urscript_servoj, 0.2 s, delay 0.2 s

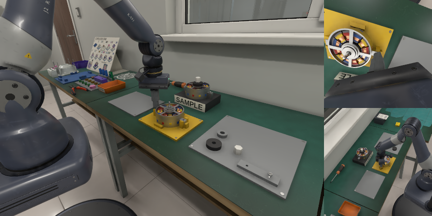R joints -10 36 101 0 43 -35, 452 74 55, 0 0 -100, -72 70 0, 0. Torso joints 428. Base. Camera 174 -464 343, 44 78 -45, 85 -52 -6
servoj([-0.1826, 0.6320, 1.7573, 0.0044, 0.7530, -0.6175])
rq_move(255)
set_torso([0.428])
set_base([0.000, 0.000, 0.0000])

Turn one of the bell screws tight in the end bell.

servoj([-0.1701, 0.6253, 1.7707, -0.0008, 0.7406, -1.5641])
rq_move(254)
